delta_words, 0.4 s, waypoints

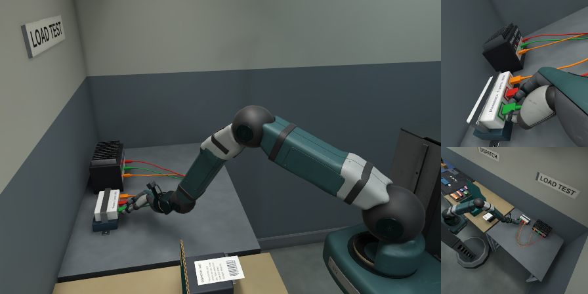R -318 650 897, -91 38 -16, -10 17 98, 2, tips 9 35 123, 15 60 126, 7 45 63. Base. Camera 705, 0 43 90, 100 0 0

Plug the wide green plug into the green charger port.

R left 5 down 4 near 3 tipaway 0 close 2t510534483i508463480m500499500 B500500500
